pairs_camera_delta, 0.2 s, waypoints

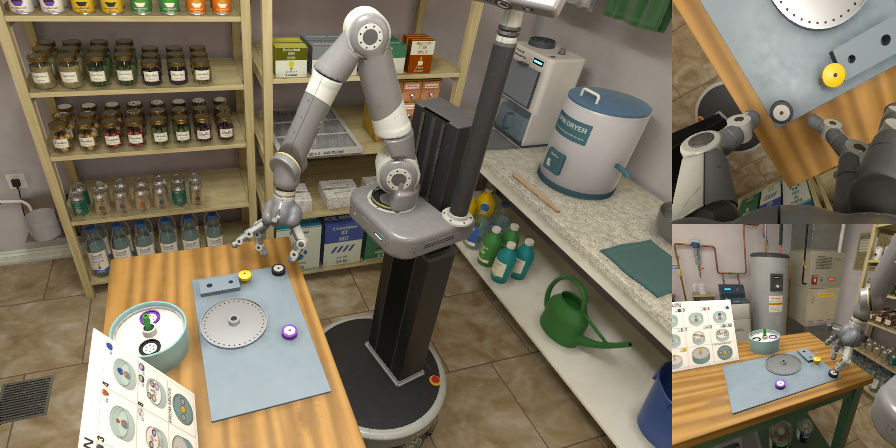R -173 87 1398, -15 91 38, -97 -21 12, 64, tips 0 -45 176, 30 125 156, 0 42 178, -30 125 156. Base. Camera 987, 7 -80 -59

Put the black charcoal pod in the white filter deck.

position x=-2 y=+20 z=+14 rotation rx=+0.0 ry=+0.1 rz=+0.0 grip=-1 thumb thumb_x=+0 thumb_y=+0 thumb_z=+0 index index_x=+0 index_y=+0 index_z=+0 middle middle_x=+0 middle_y=+0 middle_z=+0 ring ring_x=+0 ring_y=+0 ring_z=+0 | base forward=+0 left=+0 turn_left=+0.0
